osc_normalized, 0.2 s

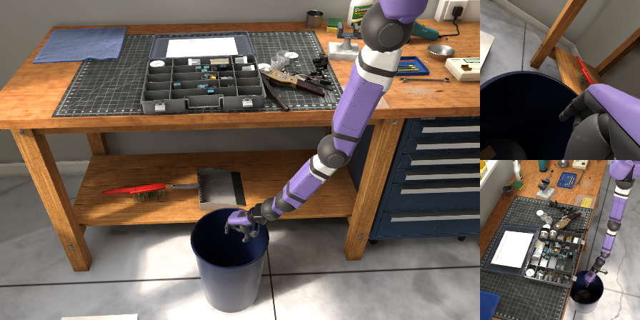R 349 -109 400, 9 -3 -100, 85 -51 9, 35, tips 15 10 122, 15 85 123, 6 36 86, -9 31 78, -18 32 70. Camera 376 884 1594, -4 -77 -64, -100 5 0

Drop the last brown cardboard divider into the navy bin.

[0.001, 0.000, 0.004, 0.000, 0.000, 0.000, 0.25, 0.000, 0.000, 0.000, 0.000, 0.000, 0.000, 0.000, 0.000, 0.000, 0.000, 0.000, 0.000, 0.000, 0.000, 0.000]
